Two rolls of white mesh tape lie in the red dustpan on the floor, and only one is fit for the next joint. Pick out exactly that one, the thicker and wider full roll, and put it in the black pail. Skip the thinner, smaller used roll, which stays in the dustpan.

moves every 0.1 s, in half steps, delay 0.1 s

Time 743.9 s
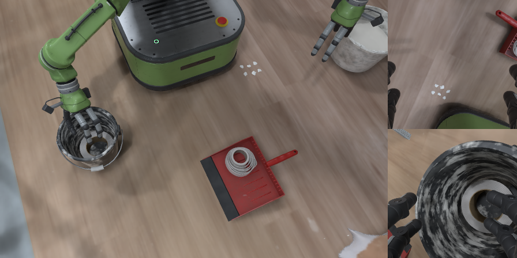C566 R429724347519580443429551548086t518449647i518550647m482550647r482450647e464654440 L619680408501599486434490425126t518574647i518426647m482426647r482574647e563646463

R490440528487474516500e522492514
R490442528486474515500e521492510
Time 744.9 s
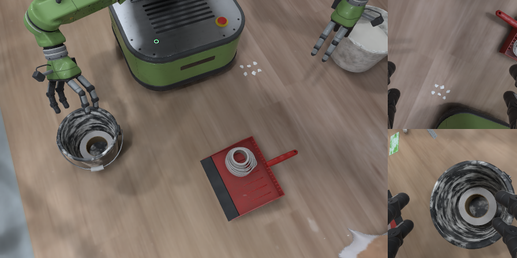C566 R426704357521575438412542521099t518442647i518558647m482558647r482442646e472652445 L619680408501599486434490425126t518574647i518426647m482426647r482574647e563646463

hold
hold
R500502500
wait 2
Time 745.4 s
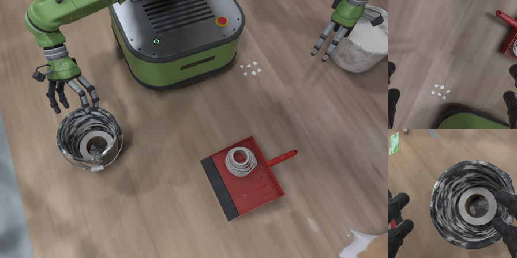C566 R426704357521575438412542521099t518442647i518558647m482558647r482442646e472652445 L619680408501599486434490425126t518574647i518426647m482426647r482574647e563646463

hold
hold
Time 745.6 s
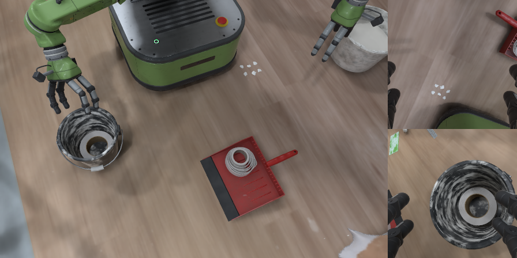C566 R426704357521575438412542521099t518442647i518558647m482558647r482442646e472652445 L619680408501599486434490425126t518574647i518426647m482426647r482574647e563646463

hold
hold
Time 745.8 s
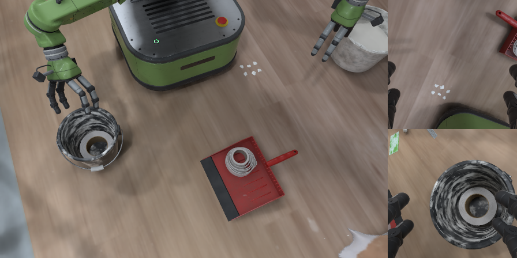C566 R426704357521575438412542521099t518442647i518558647m482558647r482442646e472652445 L619680408501599486434490425126t518574647i518426647m482426647r482574647e563646463

hold
hold
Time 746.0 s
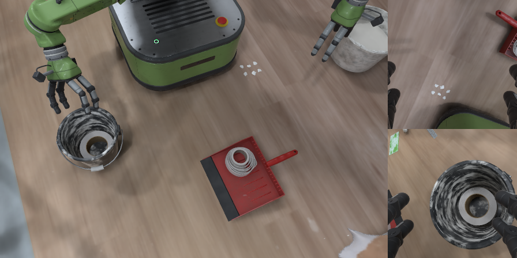C566 R426704357521575438412542521099t518442647i518558647m482558647r482442646e472652445 L619680408501599486434490425126t518574647i518426647m482426647r482574647e563646463

hold
